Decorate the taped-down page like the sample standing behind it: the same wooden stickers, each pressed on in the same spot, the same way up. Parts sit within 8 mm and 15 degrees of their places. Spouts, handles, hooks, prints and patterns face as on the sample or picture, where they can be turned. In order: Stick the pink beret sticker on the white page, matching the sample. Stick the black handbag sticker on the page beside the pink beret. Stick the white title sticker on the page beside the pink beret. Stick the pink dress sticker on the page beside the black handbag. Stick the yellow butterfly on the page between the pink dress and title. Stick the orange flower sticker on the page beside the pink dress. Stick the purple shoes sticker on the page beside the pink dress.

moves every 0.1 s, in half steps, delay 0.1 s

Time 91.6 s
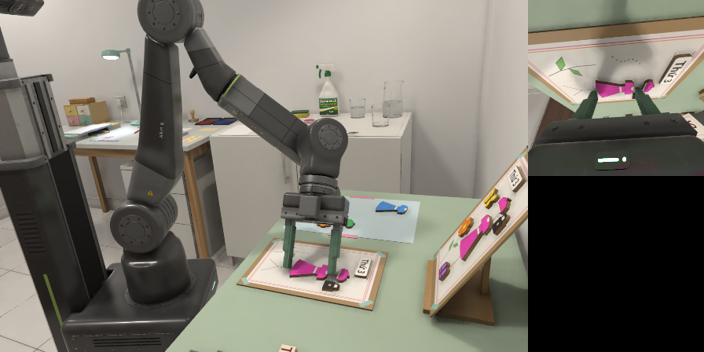C520 R509597393478583449591500459068e459486443

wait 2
R496492501
R494486503500500500460
R494488503500500500460
R498496502500500500460
R498498500500500500460
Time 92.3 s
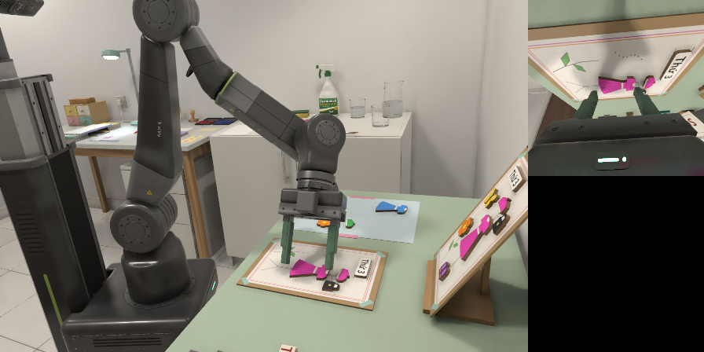C520 R508595393478583449591500459056e457485443

R498500500500500500460
R498500500500500500472
hold
R500498500
R500500500
R500504500
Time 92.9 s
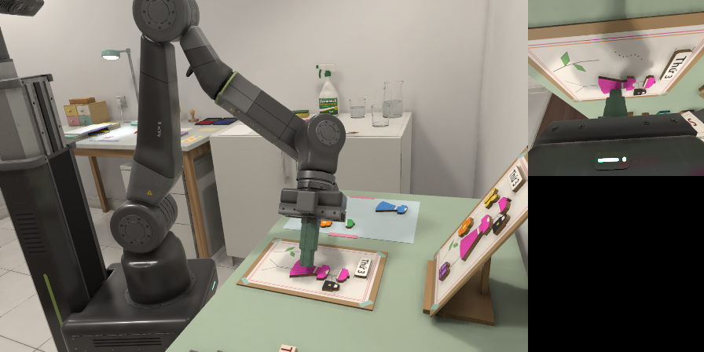C520 R508595393477583449591500459000e457485443

R498510500
R498512500
R500510500
R500512500
hold
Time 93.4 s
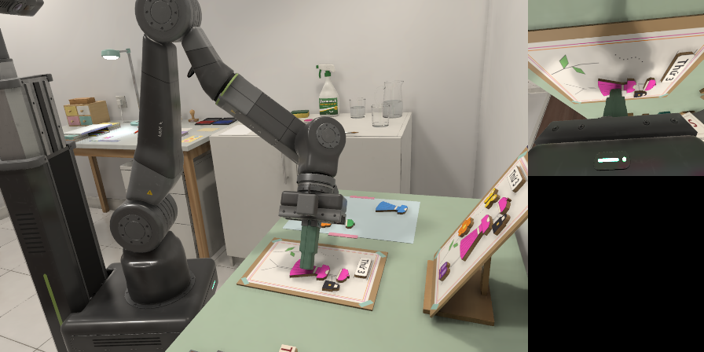C520 R508596393477583449591500459000e458485443

hold
R500492502
R499474506502498500540
R505466523502490500540
R510474548500482500540
R518482571500472498540
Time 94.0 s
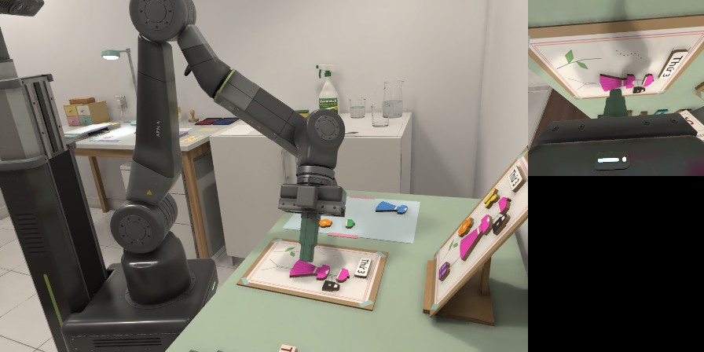C520 R509592395479583449592500462000e455484444

R520484587502464498540
R523486595502462500532
R524492602502460500500
R526496602502458500500
R526496602502458500500
